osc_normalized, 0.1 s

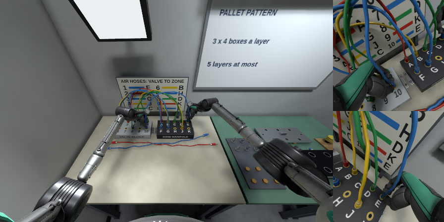R 638 -151 86, -5 18 -98, 98 22 -1, 7, tips 15 32 124, 24 53 126, 6 55 125, -10 40 66, -21 39 59. L 577 135 86, -2 -19 -98, -100 8 0, 6, tips 15 -32 124, 24 -52 126, 6 -55 125, -10 -41 66, -21 -39 59. Base. Head 0 40. Camera 90 0 616, 76 0 -65, 0 -100 0

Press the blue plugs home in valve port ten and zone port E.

[0.000, 0.000, 0.000, 0.000, 0.000, 0.000, 1.00, 0.003, 0.025, -0.006, -0.005, 0.003, -0.007, -0.002, -0.009, -0.004, 0.000, -0.001, -0.010, 0.000, 0.000, 0.000, 0.000, 0.000, 0.000, 0.000, 0.000, 0.000, 0.95, 0.003, -0.016, -0.002, 0.000, 0.000, 0.000, 0.000, 0.020, -0.003, 0.000, 0.000, 0.000, 0.000, 0.000, 0.000, 0.000, 0.000, 0.000, 0.000, 0.000]
